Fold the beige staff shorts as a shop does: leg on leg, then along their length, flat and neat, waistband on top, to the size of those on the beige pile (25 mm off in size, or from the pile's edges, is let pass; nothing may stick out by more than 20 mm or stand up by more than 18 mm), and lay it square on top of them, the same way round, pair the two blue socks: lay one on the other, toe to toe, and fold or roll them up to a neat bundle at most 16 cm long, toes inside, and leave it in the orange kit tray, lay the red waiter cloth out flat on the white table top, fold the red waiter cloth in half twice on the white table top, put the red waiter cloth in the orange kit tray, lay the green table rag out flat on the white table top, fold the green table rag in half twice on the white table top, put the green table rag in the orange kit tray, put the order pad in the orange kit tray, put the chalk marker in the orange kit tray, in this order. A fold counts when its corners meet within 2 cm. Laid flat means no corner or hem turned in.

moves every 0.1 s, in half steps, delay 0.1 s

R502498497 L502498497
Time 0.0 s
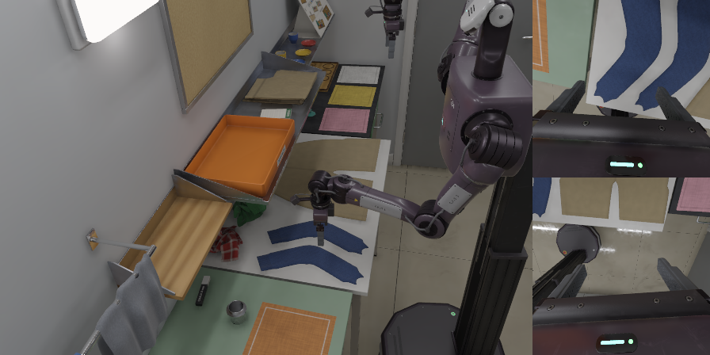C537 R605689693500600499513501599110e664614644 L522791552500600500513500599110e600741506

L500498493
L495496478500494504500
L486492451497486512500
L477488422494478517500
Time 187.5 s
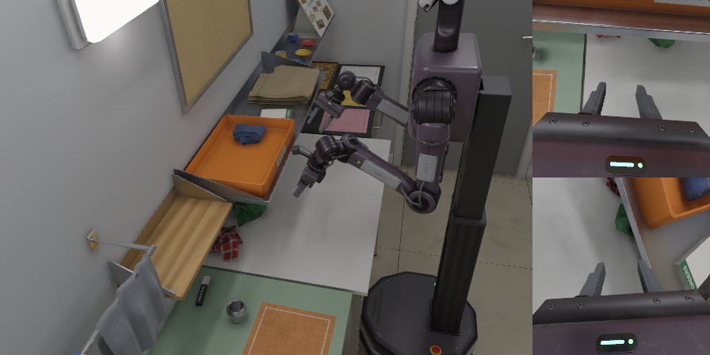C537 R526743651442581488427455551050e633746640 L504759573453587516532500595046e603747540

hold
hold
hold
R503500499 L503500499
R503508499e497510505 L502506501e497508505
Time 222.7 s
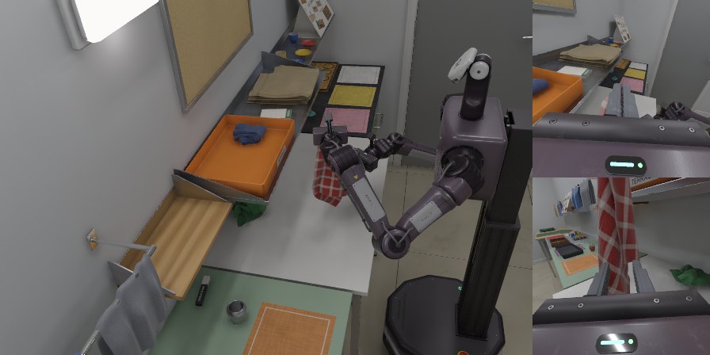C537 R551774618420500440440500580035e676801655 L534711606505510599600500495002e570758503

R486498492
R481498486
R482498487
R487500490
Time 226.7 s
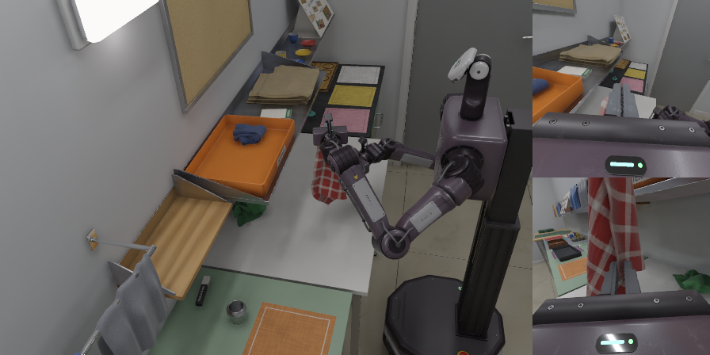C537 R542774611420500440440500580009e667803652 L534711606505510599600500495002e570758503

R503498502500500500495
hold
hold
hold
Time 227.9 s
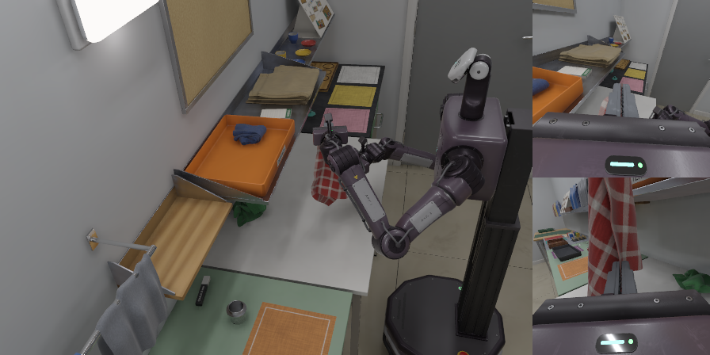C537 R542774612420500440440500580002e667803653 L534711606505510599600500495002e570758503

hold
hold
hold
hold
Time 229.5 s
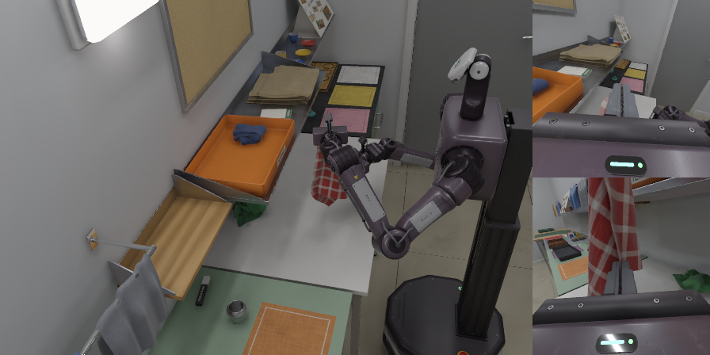C537 R542774612420500440440500580002e667803653 L534711606505510599600500495002e570758503

hold
hold
hold
hold
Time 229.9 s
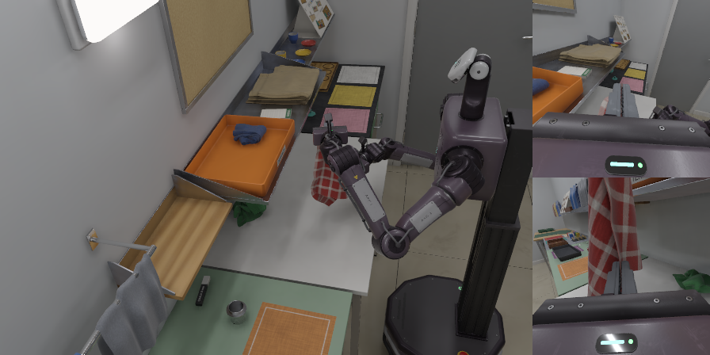C537 R542774612420500440440500580002e667803653 L534711606505510599600500495002e570758503

hold
hold
hold
hold
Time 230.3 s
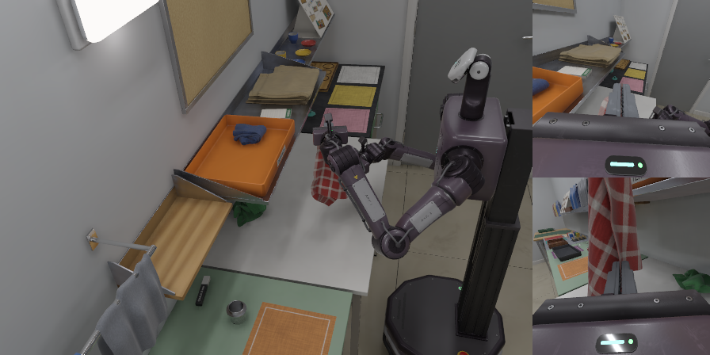C537 R542774612420500440440500580002e667803653 L534711606505510599600500495002e570758503

hold
hold
hold
hold
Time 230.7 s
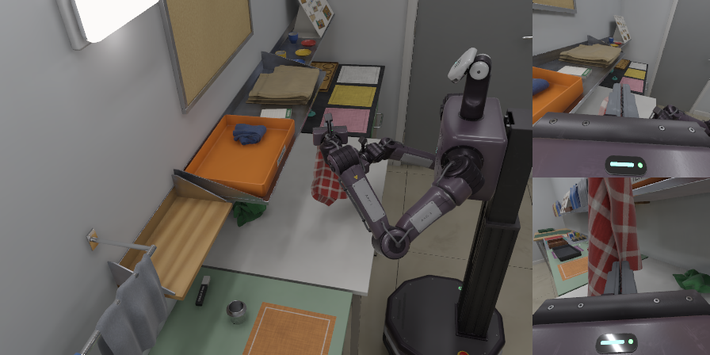C537 R542774612420500440440500580002e667803653 L534711606505510599600500495002e570758503

hold
hold
hold
hold
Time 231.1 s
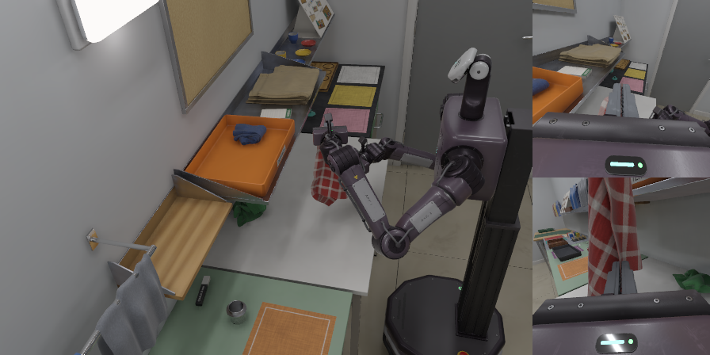C537 R542774612420500440440500580002e667803653 L534711606505510599600500495002e570758503

hold
hold
hold
hold
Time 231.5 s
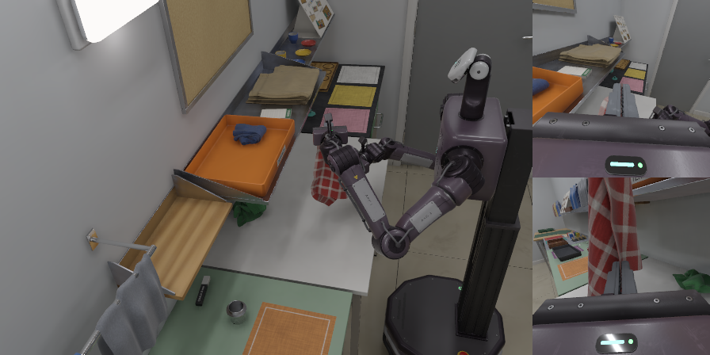C537 R542774612420500440440500580002e667803653 L534711606505510599600500495002e570758503

hold
hold
hold
hold
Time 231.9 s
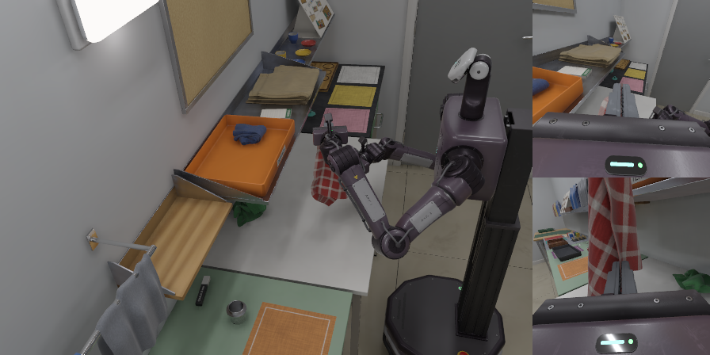C537 R542774612420500440440500580002e667803653 L534711606505510599600500495002e570758503

hold
hold
hold
hold
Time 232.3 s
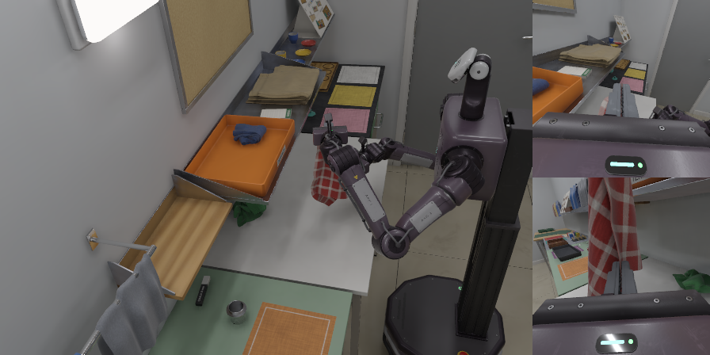C537 R542774612420500440440500580002e667803653 L534711606505510599600500495002e570758503

R503498502
hold
hold
hold
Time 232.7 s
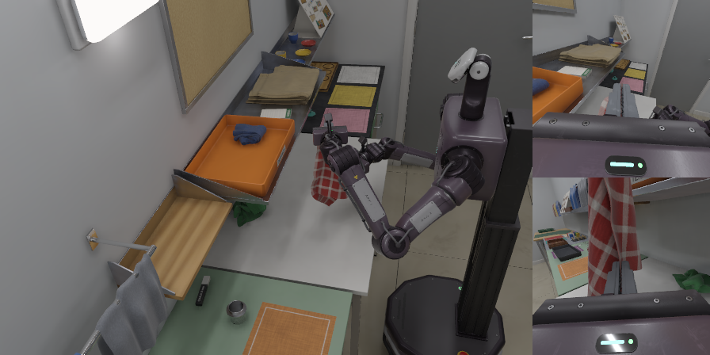C537 R542774612420500440440500580002e667803653 L534711606505510599600500495002e570758503

R502500504502500501500 L502500501498500503500
R502500508506500501500 L500500500499500506500
R502498513510502504500 L498502499498500511500
R500496519516502505500 L497508498495498516500
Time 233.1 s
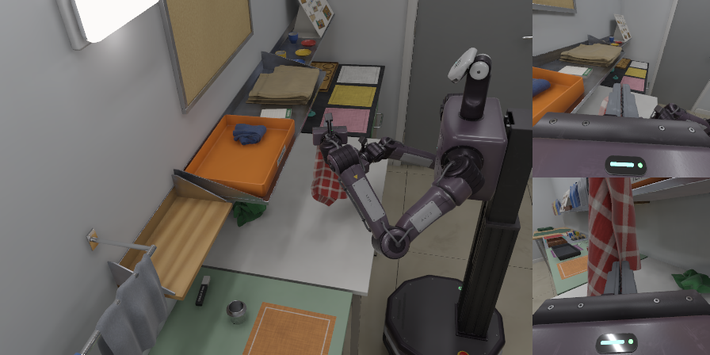C537 R542775612420501440440498580002e667803654 L534711606504511599600502495002e570758503

R499494525522502506500 L493510496495498520500
R498494529525504509500e486496522 L490514494494498525500
R497494536528504508500 L486518492491498530500
R497490538531504510500 L486520492492496532500
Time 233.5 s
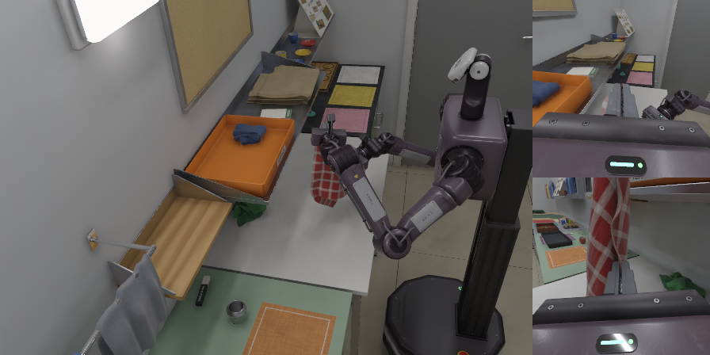C537 R541774617419506442442483580002e665802658 L532714605501515599599517496002e571756501

R498488541534504509500 L485522491492496532500
R498488541532506508500 L486524489492496532500
R497486543531506510500 L487524487492496532500
R498486541533504511500 L487528487491496534500
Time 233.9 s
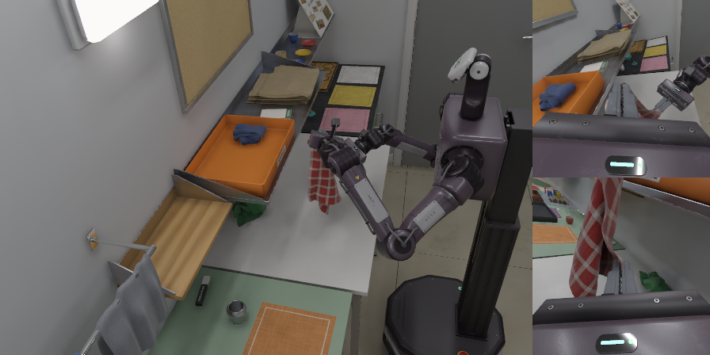C537 R540772626416515448446460575002e663800666 L528719602494520598592540497002e573754496

R496484540534504509500 L486530489491496534500
R495482542532504508500 L486530489492496532500
R496478540531504510500 L486532489490496531500
R496478540531506510500 L487534490490498531500
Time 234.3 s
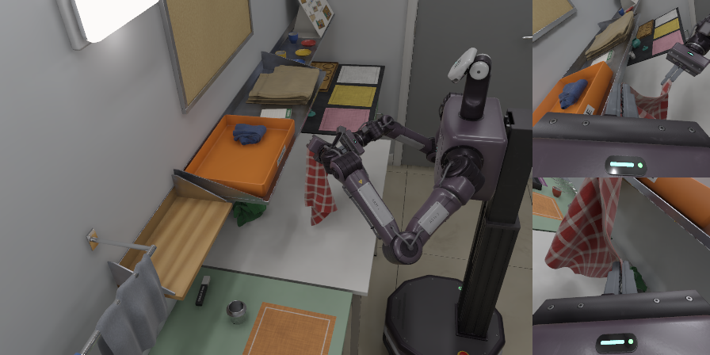C537 R539769635413521455452439563002e661797675 L524726600485524596579562496002e576755492

R496476537531506510500 L488536493492496532500
R494474536534504509500 L488536493492496532500
R495476535534504509500 L488536493492496532500
R494476532531504510500e483486520 L488538497492496532500
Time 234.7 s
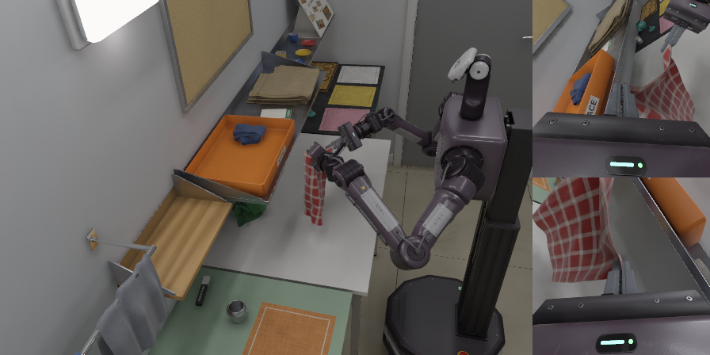C537 R537764644410525464459422547002e658793682 L521734598477526594561579493002e581756487

R493476531531504510500e482488517 L489536498492496532500
R494476529532506508500 L491536499492498532500
R493476526532506508500 L490536501492496532500
R492478524531504510500 L491534504492496532500
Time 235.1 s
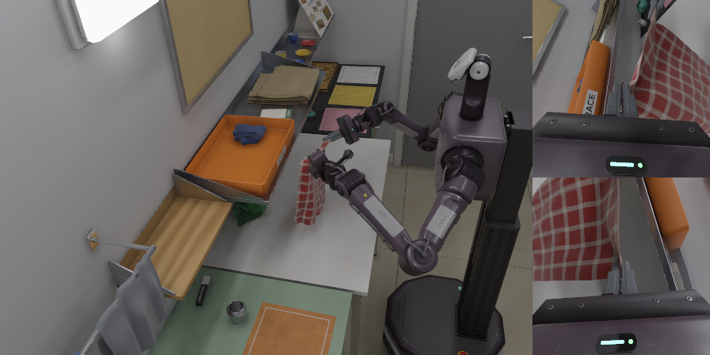C537 R535759651407527473466410527002e655790687 L518743597468525591540591489002e586758484

R492480524531504510500 L492530505493496531500
R494482522528504508500 L492526505492496528500
R495484516522504506500 L495520504492498524500
R495490511517502506500 L498516503496498518500
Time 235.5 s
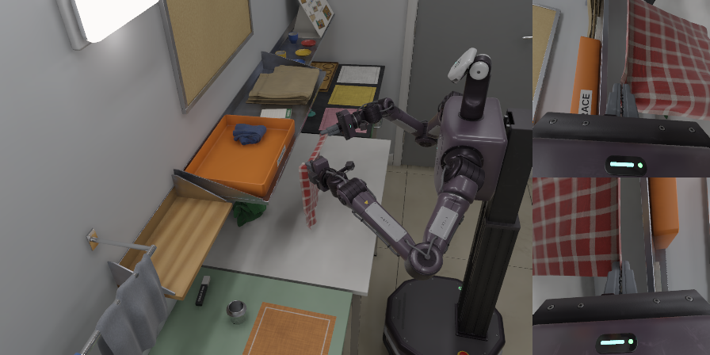C537 R533754655405526482473404506002e653786691 L515750598460523589519597484002e589760482

R497492508511502505500 L499510502497498512500
R501494506508502503500 L499506502499500506500
L500500500500500504500
L503498499
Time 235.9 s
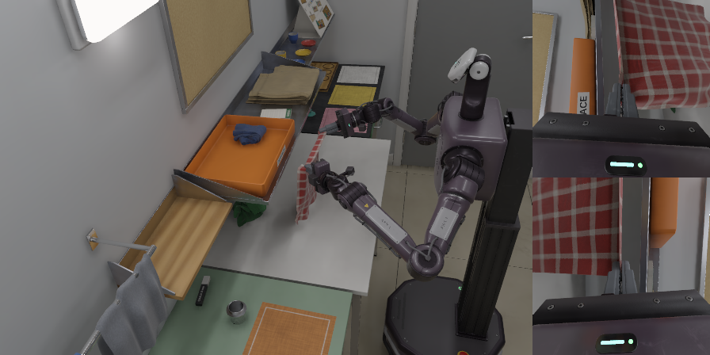C537 R532753657404524486476403497002e653785692 L514753599457521588510598481002e590761482

hold
hold
hold
hold
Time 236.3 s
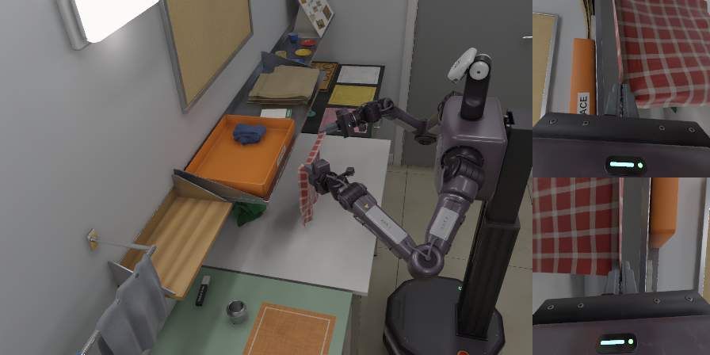C537 R532753657404524487476403496002e653785692 L514753599457520588509598482002e590761482

hold
hold
hold
hold
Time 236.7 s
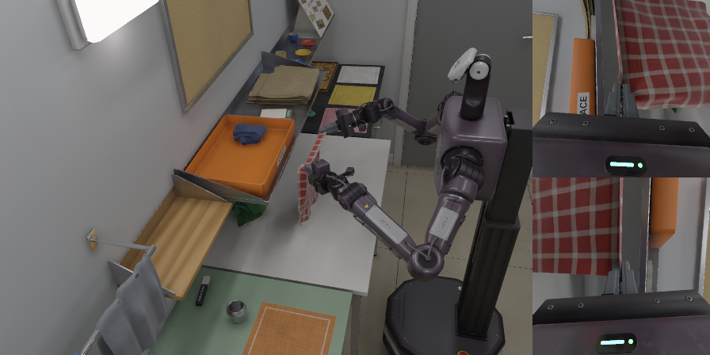C537 R532753657404524487476403496002e653785692 L514753599457520588509598482002e590761482

hold
hold
hold
hold
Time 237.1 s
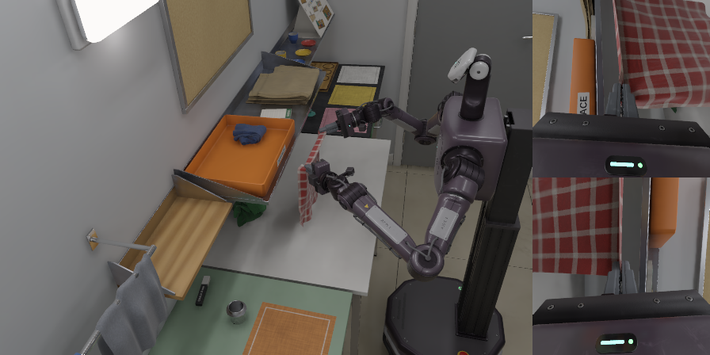C537 R532753657404524487476403497002e653785692 L514753599457520588509598482002e590761482

hold
hold
hold
hold
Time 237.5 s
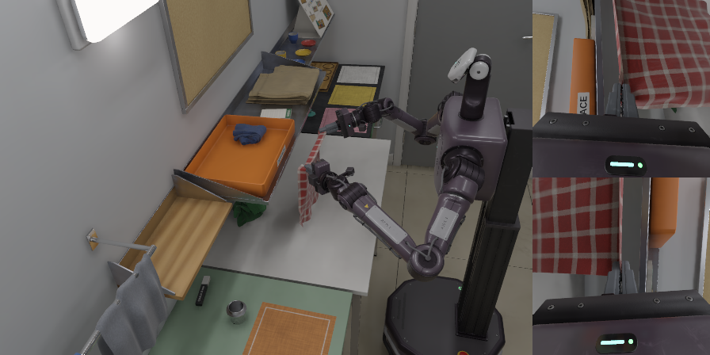C537 R532753657404524487476403497002e653785692 L514753599457520588509598482002e590761482

hold
hold
hold
hold
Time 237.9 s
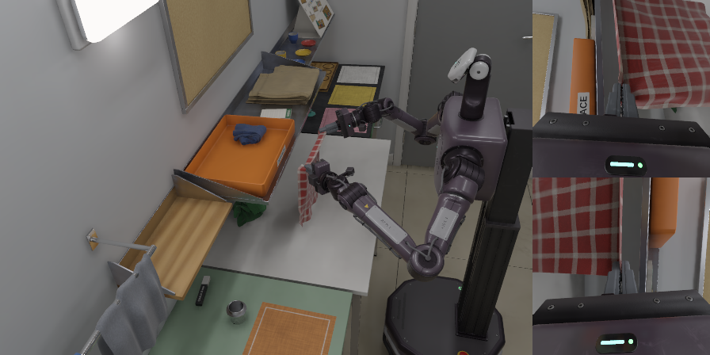C537 R532753657404524487476403497002e653785692 L514753599457520588509598482002e590761482

hold
hold
hold
hold
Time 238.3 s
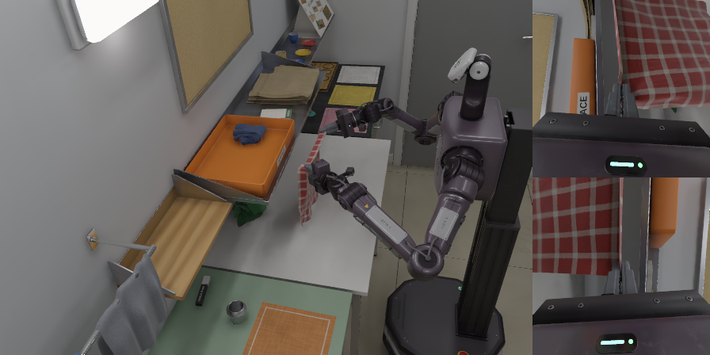C537 R532753657404524487476403496002e653785692 L514753599457520588509598482002e590761482

hold
hold
hold
hold
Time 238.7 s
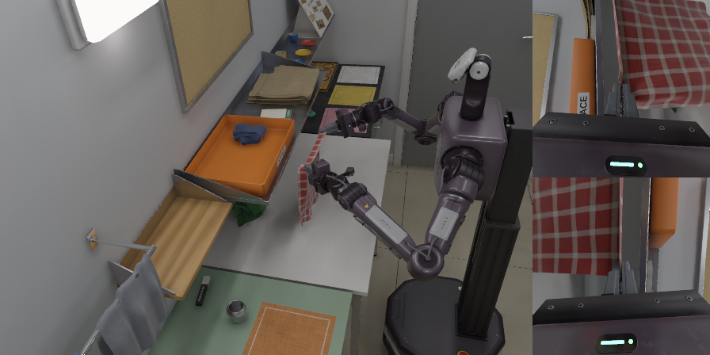C537 R532753657404524487476403496002e653785692 L514753599457520588509598482002e590761482

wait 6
R493502503 L492502502
R482506506 L482504506
R470510510 L470510510
R463512515 L462514512
